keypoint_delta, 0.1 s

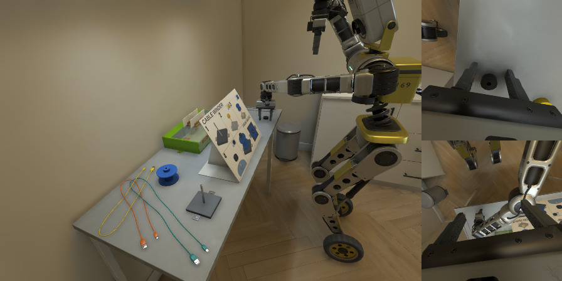R 461 146 1010, 0 100 0, -38 0 -93, 110. L 298 560 1217, 0 100 0, -93 0 38, 56. Base. Camera 575, -5 49 87, 100 10 0

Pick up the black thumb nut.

R500500500 L500481502
